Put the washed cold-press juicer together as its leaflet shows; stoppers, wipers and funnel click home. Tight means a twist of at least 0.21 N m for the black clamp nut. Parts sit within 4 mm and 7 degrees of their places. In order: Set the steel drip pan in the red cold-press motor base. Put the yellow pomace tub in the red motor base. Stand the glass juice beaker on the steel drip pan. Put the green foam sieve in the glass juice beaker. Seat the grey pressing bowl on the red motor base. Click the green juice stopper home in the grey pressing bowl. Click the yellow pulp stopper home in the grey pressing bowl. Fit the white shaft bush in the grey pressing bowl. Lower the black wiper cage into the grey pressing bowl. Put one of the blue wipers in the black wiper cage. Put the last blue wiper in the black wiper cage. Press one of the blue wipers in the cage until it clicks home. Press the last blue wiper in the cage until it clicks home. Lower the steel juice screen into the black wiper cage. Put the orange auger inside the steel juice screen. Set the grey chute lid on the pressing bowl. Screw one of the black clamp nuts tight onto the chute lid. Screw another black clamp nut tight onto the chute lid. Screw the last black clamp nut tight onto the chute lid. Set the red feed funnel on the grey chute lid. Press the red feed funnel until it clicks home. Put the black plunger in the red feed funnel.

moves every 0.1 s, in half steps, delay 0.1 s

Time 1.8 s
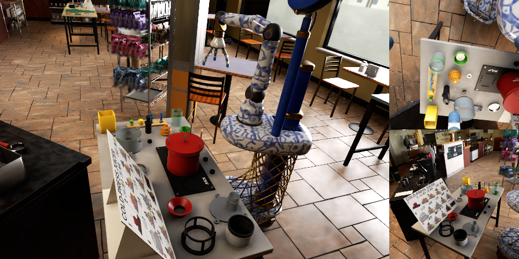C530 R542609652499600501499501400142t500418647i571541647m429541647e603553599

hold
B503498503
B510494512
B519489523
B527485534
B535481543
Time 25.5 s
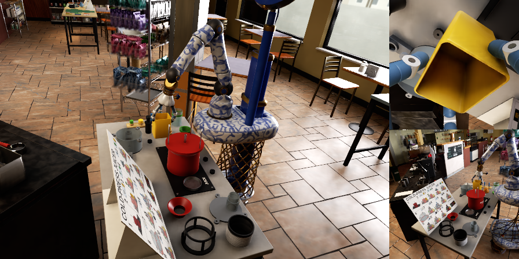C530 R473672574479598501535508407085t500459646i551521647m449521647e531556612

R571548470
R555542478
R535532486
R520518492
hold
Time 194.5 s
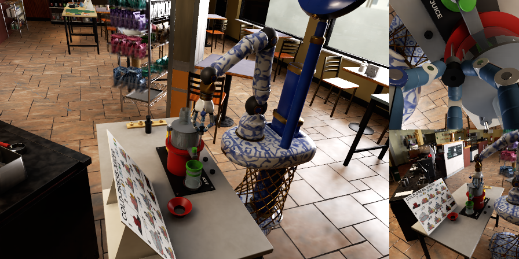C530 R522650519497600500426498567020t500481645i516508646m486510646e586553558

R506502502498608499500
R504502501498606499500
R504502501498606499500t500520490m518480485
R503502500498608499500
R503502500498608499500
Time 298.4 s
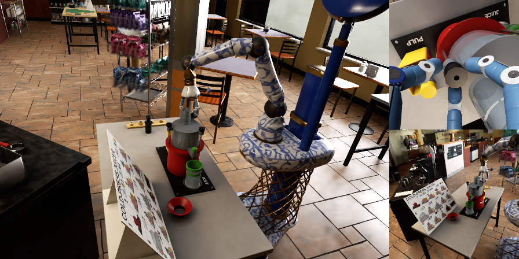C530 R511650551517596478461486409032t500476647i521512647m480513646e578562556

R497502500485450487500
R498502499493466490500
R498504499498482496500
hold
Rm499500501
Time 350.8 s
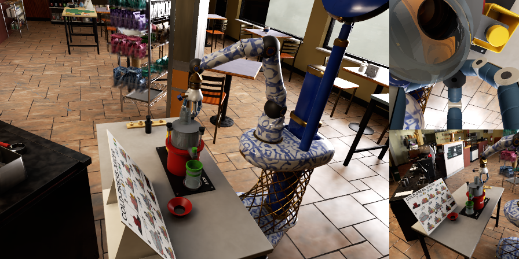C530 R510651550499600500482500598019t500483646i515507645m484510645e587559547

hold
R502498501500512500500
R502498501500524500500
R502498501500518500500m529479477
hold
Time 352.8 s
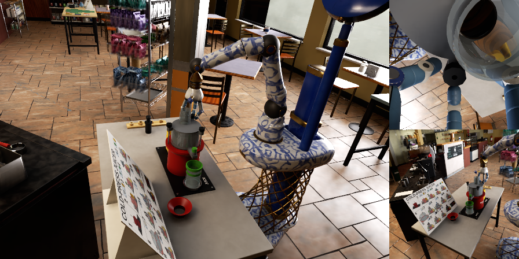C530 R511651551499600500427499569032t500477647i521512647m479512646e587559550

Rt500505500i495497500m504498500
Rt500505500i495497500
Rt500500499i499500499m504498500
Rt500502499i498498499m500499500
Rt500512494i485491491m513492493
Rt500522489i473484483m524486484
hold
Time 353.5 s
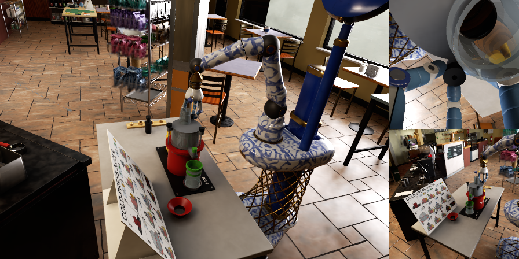C530 R511651551499600500427499569022t500482646i516510646m483509646e587559550

hold
R499498502500534500500m523488486
R499498502500570500500
R500498500500582500500t500521489i473484482m524488485
R500498500500576500500t500524487i470482479m527486482
R499498502500548500500t500526484i468481475m530484478
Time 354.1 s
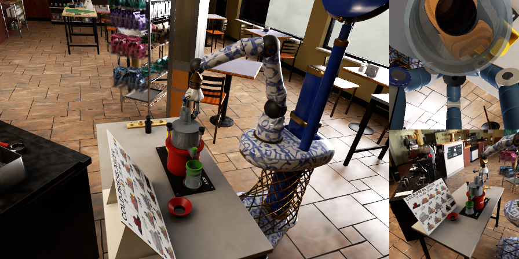C530 R511651551499600500461500592020t500482646i516509646m484509645e587559548

Rt500527484i466480474m531484477
Rt500525486i469482477m528485480
Rt500527483i466480473m531484477
R499498502500502500500
R499498502500512500500
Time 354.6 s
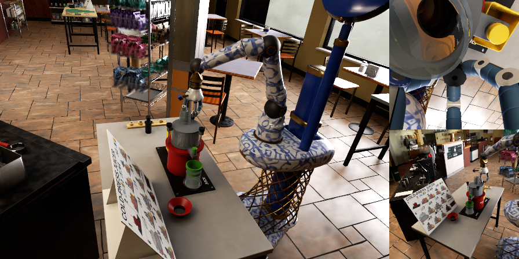C530 R511651550499600499483500598020t500483646i516509646m484508645e587559548

R499498502500522500500t500527484
R499498502501516498500
R499498502501506498500
hold
hold
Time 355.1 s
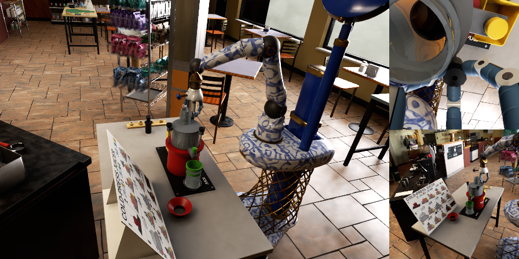C530 R511651550499600500494500600020t500483646i516509646m484509645e587559547

R499498502500496500500t500514493i481488489m517491490
R499498502500488500500t500501500i499500500m501500500
R498498503500456500500t500499500i501500500m499500500
R498498503500422500500t500499500i501501500m499501500
R499500502500406500500t500499499i502500499
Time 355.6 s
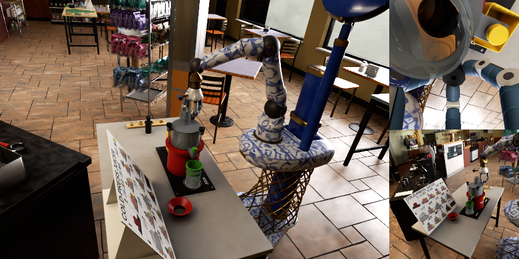C530 R511651551499600500471500596024t500480647i517510647m481509646e587559548

R500500500500410500500t500499499i503501500m499502500
R500500500500444500500t500495499i506503500m496503500
R500500500500480500500t500495499m495504500
Rt500495500i503502500m497502500
Rt500498501m498501501
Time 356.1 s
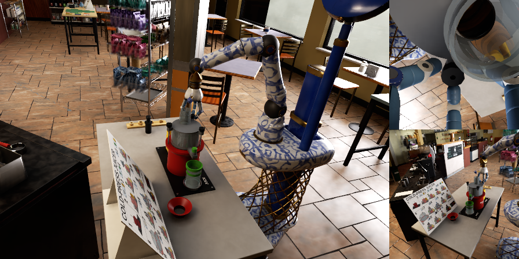C530 R510651551499600500427499568035t500474646i522513647m478512646e587559550

Rt500501501i498498500m501499501
Rt500504500i496497500m503498500
Rt500505500m504498500
Rt500505500i496498500m505498500
Rt500505500i496498500m504498500
Rt500505500i496498500m504498500
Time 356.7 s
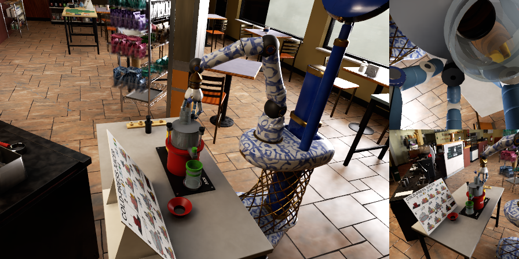C530 R511651551499600500427499568028t500478647i519511647m481511647e587559550

Rt500499500i496498500m502499500
Rt500502499i498499499m502499499
R499500502t500513494i486492492m515491492
Rt500523489i475486483m526485483
hold
Rt500522488i475486483m525486483
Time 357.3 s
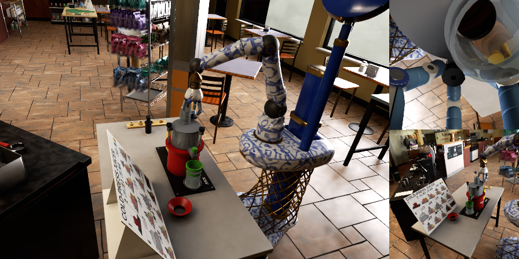C530 R511651551499600500427499568021t500481646i515509646m484509646e587559550

Rt500524486i472484479m528485480
Rt500526484i469482476m530483477
Rt500527484i468481475m532482476
R499498502500506500500
R499496502500536500500
R497496500500566500500
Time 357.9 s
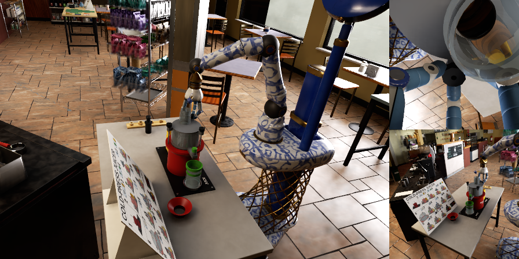C530 R511651551499600500431500572020t500481646i516508646m485508646e587559550

R497498500500580500500
R497498500500578500500
R497496500500550500500
hold
hold
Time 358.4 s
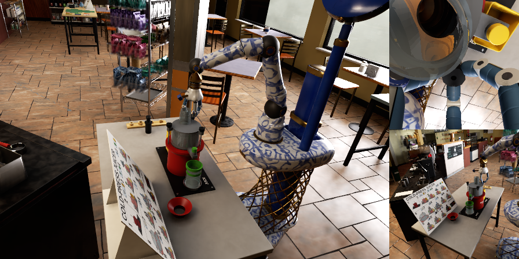C530 R511651551500600500481500598020t500481646i515509646m484508646e587559548

hold
hold
Rm532484475
R499498502500506503500
R499498502500520503500
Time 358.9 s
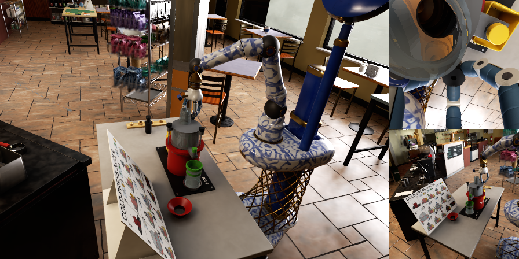C530 R511651551499600500482500598020t500481646i515509646m484508646e587559548

R497496500500524500500
hold
hold
hold
hold
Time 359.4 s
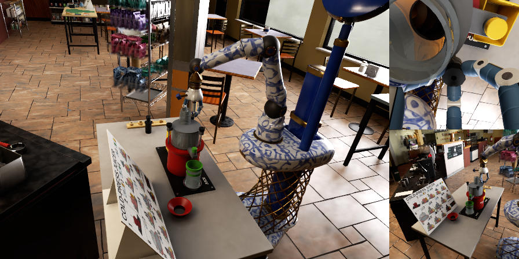C530 R511651551499600500493500600020t500481646i515509646m485509646e587559547

Rt500521489i475485482m525487483
R497496500500490500500t500507497i491494496m509495496
R497496500500456500500t500499500i501500500m499500500
R497496500499422502500t500499500i501500500m500501500
R497498500499406502500t500499500i502500500m500501500
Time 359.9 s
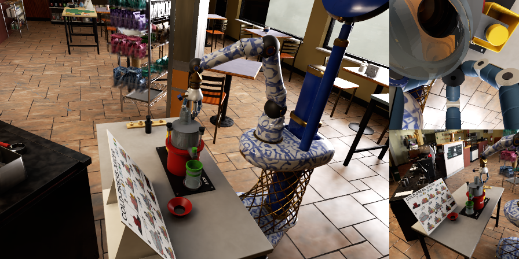C530 R510651551499600500462500593024t500479646i516510646m481509647e587559549

R500500500500412500500t500498499i502501499m500502499
R500500500500444500500t500495499i506503500m496503499
Rt500494500i506503500
Rt500496501m496503501
Rt500499501
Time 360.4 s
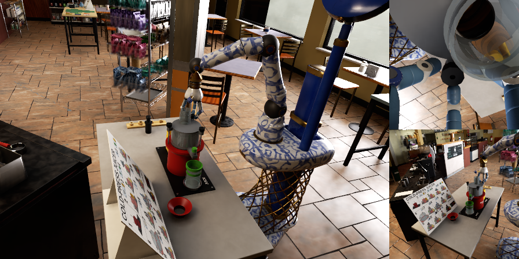C530 R510651551499600500427499568035t500474646i522512646m479512646e587559550

Rt500502501i498499501m501500501
Rt500505500i497498500m504498500
Rt500506500i496498500m505497500
Rt500506500i495498500m505497500
Rt500506500i496498500m505497500
Rt500500499i496498500m505497500
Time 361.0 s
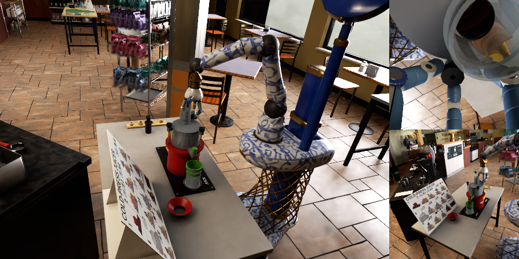C530 R510651551499600499427500569026t500479647i518511647m482510647e587559550

Ri496497500m501500500
Rt500507497i494496497m507496496
Rt500520492i482490489m520489488
Rt500528486i472484479m530483478
Rt500523489i476487484m525485483
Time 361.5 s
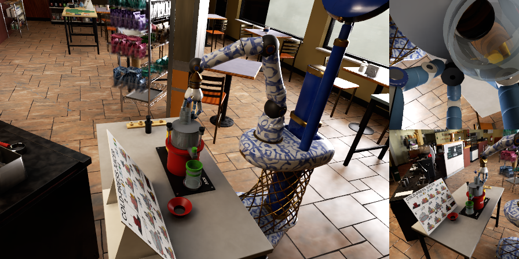C530 R510651551499600499427500569021t500481646i515509646m484509647e587559550

Rt500524488i474485482m528483480
Rt500526486i471484479m531481477
Rt500528483i468482475m533479473
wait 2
Ri469483476
R499498502500512500500
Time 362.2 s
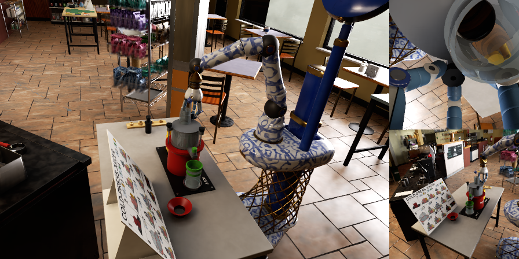C530 R510651550499600499427500569020t500482646i515508646m484509646e587559550

R499498502500544500500
R499498502500572500500
R499498502500582500500
R499498502500570500500
R499498502502538501500
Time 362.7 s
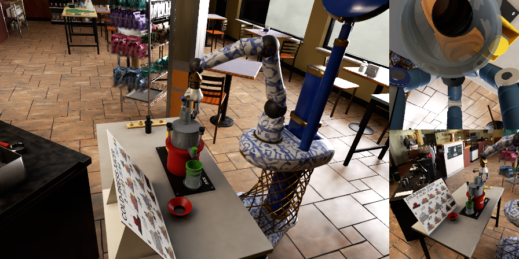C530 R510651551499600499472500596020t500482646i515508646m485510646e587559548

Ri468484476m533478473
hold
hold
hold
hold
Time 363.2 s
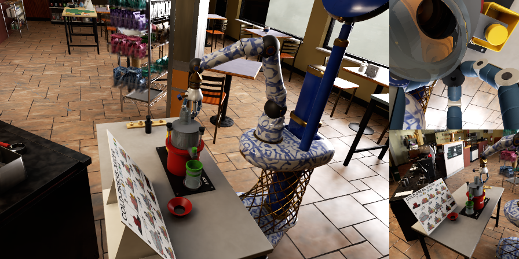C530 R510651551499600500482500598020t500482646i515508646m484510646e587559548

R499498502500514500500e501502491
R499498502500524500500
R500498500500518500500
hold
hold
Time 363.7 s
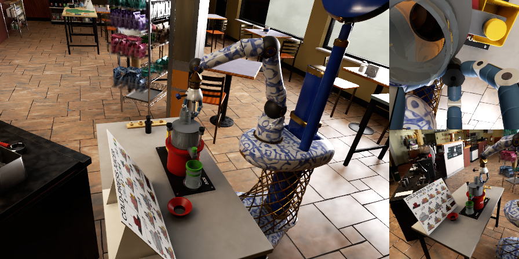C530 R510651551499600500494500600020t500482646i515508646m484510646e587559547

R499498502500496500500t500521489i475488483m526482481
R499498502500488500500t500507497i491495495m510493495
R500498500500458500500t500499500i501500500m500501500
R502498501500422500500t500499500m500501500
R502500501500406500500t500499500i502500500m499501500
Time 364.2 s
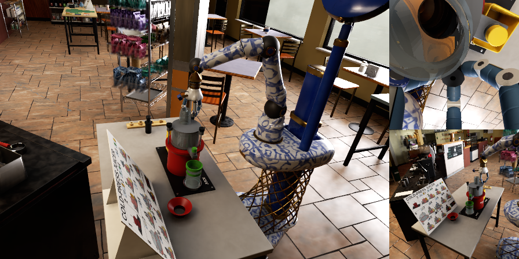C530 R510651551499600500471500596023t500480647i516510646m482510647e587559547

R502500501500412500500t500499499i502501499m499501499
R500500500500444500500t500495499i505503499m495503499
Rt500494499i506503500
Rt500496500
hold
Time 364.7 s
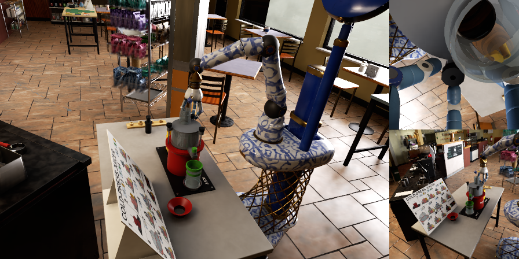C530 R510651551499600500427499568036t500473646i522513646m478513646e587559550

Rt500502501i499500501m502499501
Rt500504501i497499501m503498501
Rt500504500m504498500
Rt500505500i496497500m505497500
Rt500506500i495497500m505497500
Rm505497500
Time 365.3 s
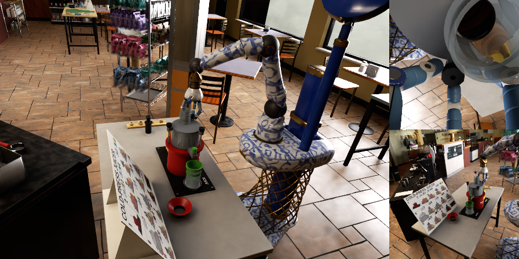C530 R510651551499600500427499569029t500478647i520512647m481511647e587559550

Rt500500499i495497500m500500499
Rt500499499i498499500m500500499
R500500500t500513494i487492493m515491492
Rt500522490i478487485m526485485
Rt500520491i479488486m524486486
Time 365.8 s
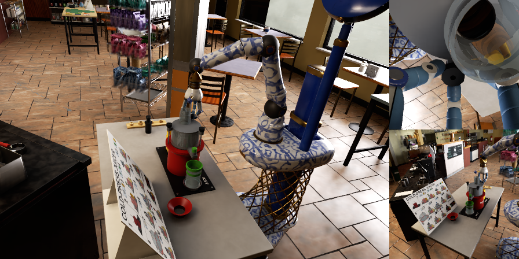C530 R511651551499600500427499569022t500480646i515509647m483510646e587559550

Rt500522490i476486484m525485484
Rm525484484
hold
Rt500521489
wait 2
R500498500500534500500
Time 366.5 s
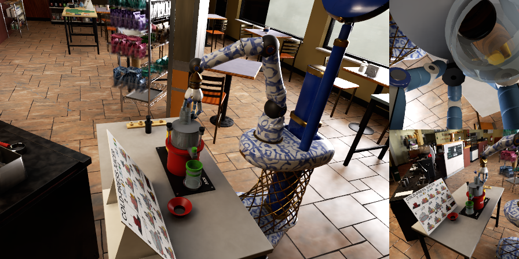C530 R511651551499600500427500569020t500481647i515509646m484510646e587559550

R500498500500570500500
R500498500500582500500t500522488i475485482m526483482
R500498500500576500500t500525486i472483478m529481478
R500498500500548500500t500527484i469481475m532479475
Rt500526485i470482477m531480477
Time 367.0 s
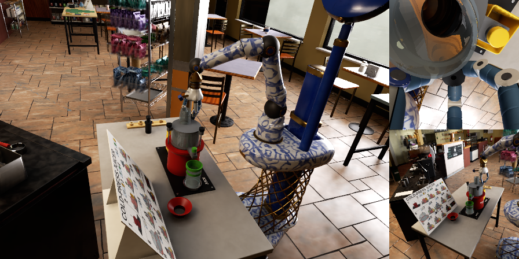C530 R511651551500600500481500598020t500482647i515509646m484510646e587559548

Rt500521489i477485483m524483483
Rt500522488i475484482m526482482
R498498499502502501500t500526485i471482477m530480477
R498498499502514501500t500521489i476485483m524484483
R500498500499524502500t500522488i475484482m526483482
R499498502499518502500t500525487i472483479m529481479
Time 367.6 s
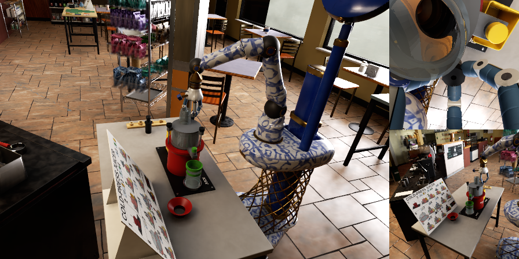C530 R511651551499600500486500599020t500482647i515509646m484510646e587559547

R497498500500506500500t500527484i469481475m532479475
Rt500525486i472483479m529481479
Rt500527484i469481475m531479475
Rt500522488i475484482m526483482
R500498500500498500500t500508496i491494495m510494495
R498498499500490500500t500499500i501500500m500501500
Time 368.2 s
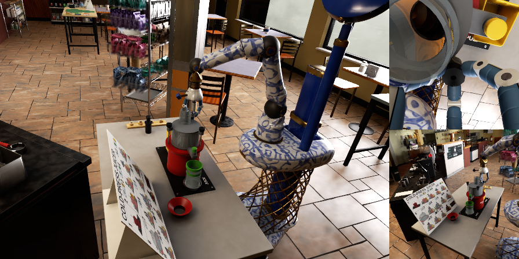C530 R511651551499600500493500600020t500481647i515509646m484509647e587559547

R498498499500458500500t500499500i501501500m499501500
R500500500500422500500t500498500i502501500m499501500
R500500500500406500500t500498500m499501500
R500500500500410500500t500495500i505502500m496502500
R500500500499446502500t500494500i506502500m495502500
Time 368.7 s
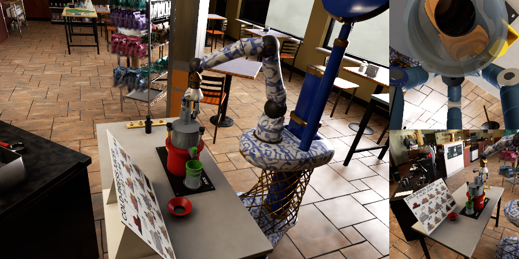C530 R510651551499600500446500584026t500478647i517511647m482511647e587559549

R500500500500482500500
Rt500498500
R500500500500500500500
Rt500501500
Rt500504500i497498500m504498500
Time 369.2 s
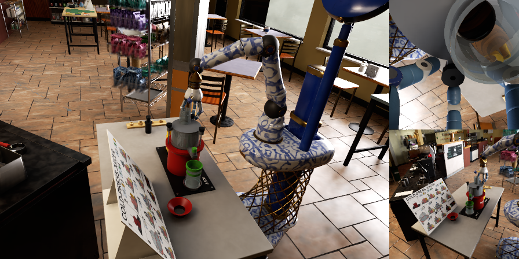C530 R510651551499600500427499568037t500473647i523513647m477513647e587559550

Rt500506500i495497500m505497500
Rt500506500m505497500
Rt500506500i495497500m506497500
Rt500506500i495497500m506497500
Rt500501499i495497500m501499499
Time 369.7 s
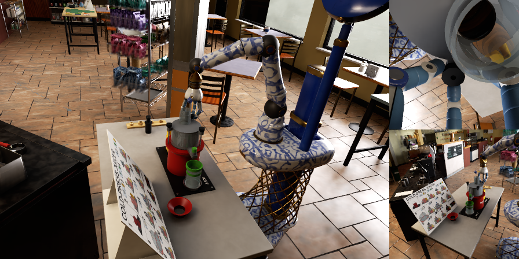C530 R511651551499600500427500569026t500479647i518510647m482510647e587559550

Rt500503498i498499499m504498498
Rt500514494i486492492m517490491
Rt500522489i477487484m527485483
Rt500523488i475486483m527484482
Rt500522489
Rt500524487i473484481m529484480
Rt500526485i470482477m532482476
Rt500529483i467481474m535481473
hold
R498498499500506500500
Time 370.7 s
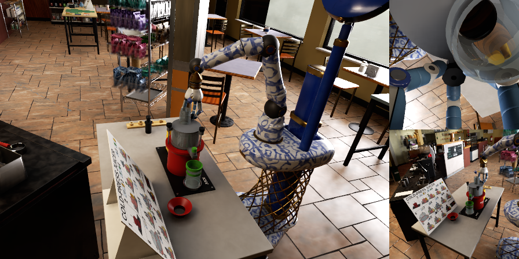C530 R511651551499600500427500569020t500482646i515509646m484508647e587559550

R498498499500534500500
R497498500500566500500
R497498500500582500500
R497498500500578500500
R497498500500548500500
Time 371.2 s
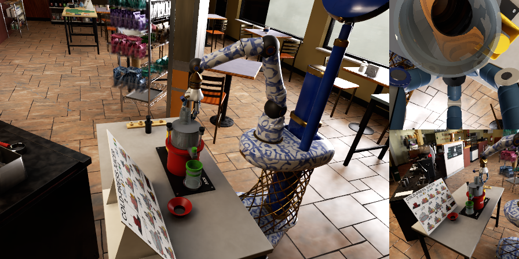C530 R511651551500600500473500596020t500482646i516508646m485510647e587559548

R497498500500518503500
hold
R497498500500502500500
hold
Rt500528483i465483473m532479474
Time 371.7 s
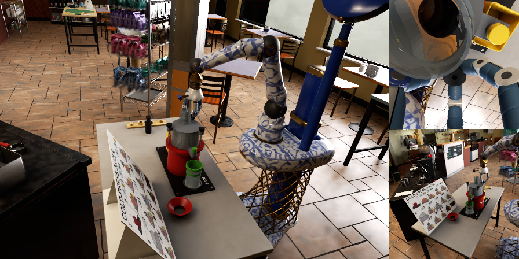C530 R511651551499600500481500598020t500482646i517508646m486510646e587559548

R496498499500504500500
R496498499500516500500
R497498500500524500500
R497498500500518500500
hold
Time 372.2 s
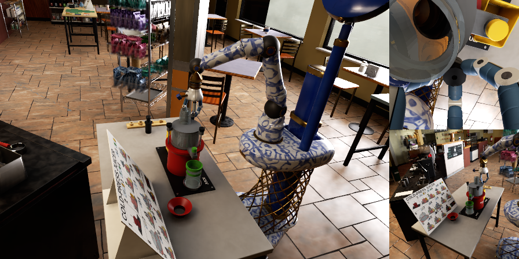C530 R511651551499600500491500600020t500482646i517508646m486510646e587559548

hold
Rt500522488i472487481m525482482
R497498500499492502500t500508497i489495496m509493496
R494498501499458502500t500499500i500500501m499500500
R494498501500424500500t500499500i501500500m499501500
R496500499502408501500t500499499i502500499m500502499
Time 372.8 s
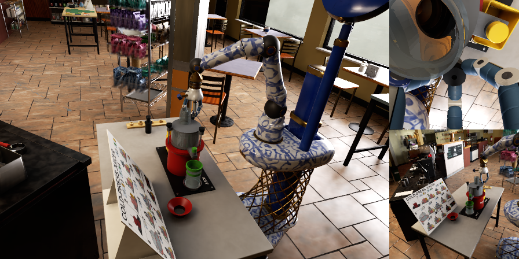C530 R511651551499600499471500596024t500480647i517509647m482510648e587559549

R500500500500410500500t500499499i503500499m501502499
R502500501500444500500t500495499i505503500m496503499
Rt500493500i505504500m494503499
R500500500500498500500t500494500m495501500
Rt500498500
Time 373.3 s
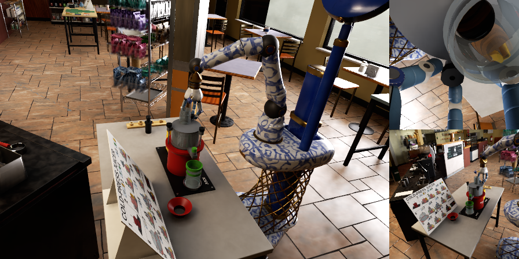C530 R510651551499600500427499569033t500475646i521511647m480514646e587559550

Rt500503500i497499500m502498500
Rt500505500i496498500m504497500
Rm504497500
Rt500504500i496498500m504497500
Rt500504500i496498500m504497500
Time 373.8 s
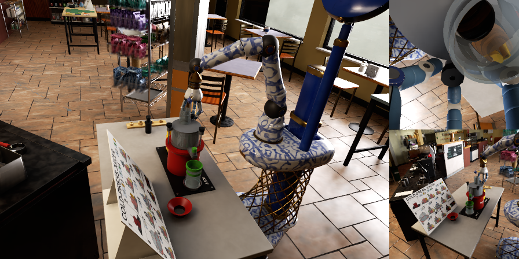C530 R510651551499600500427499569029t500477646i519510646m481511647e587559550

Rt500504500i496498500m504497500
Rt500499500i496498500m501500500
Rt500501500i499500500m502499499
Rt500512495i487493493m515492492
Rt500522489i476487484m526485483
Rt500525486i471484479m530482478
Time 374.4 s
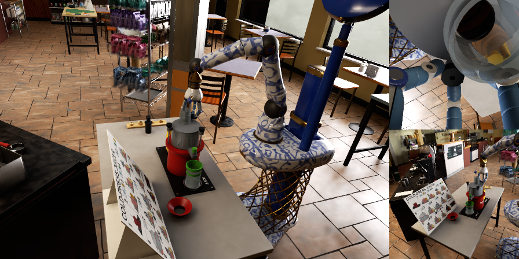C530 R510651551499600500427499569021t500480646i515508646m484509646e587559550

Rt500521489i475486483m527484482
Rt500523488i473485481m530483479
Rt500525485i471484477m533481475
Rt500527484i469483475m534481473
R499498502500506500500m534481474
R499498502500544500500i469483476
R500498500500578500500
R500496500500558500500t500526485i468486476m532479474
